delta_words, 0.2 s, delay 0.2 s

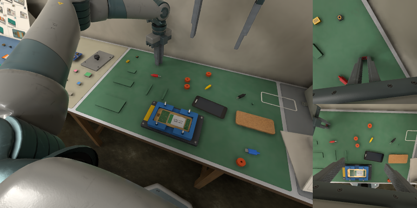R 182 234 441, 0 100 0, 88 0 -48, 128. L 13 498 682, 0 100 0, 73 0 68, 15. Base. Camera 513, 0 79 61, 100 0 0

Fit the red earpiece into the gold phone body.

R right 0 L up 51 near 6 tipaway 0 close 3 B500500500
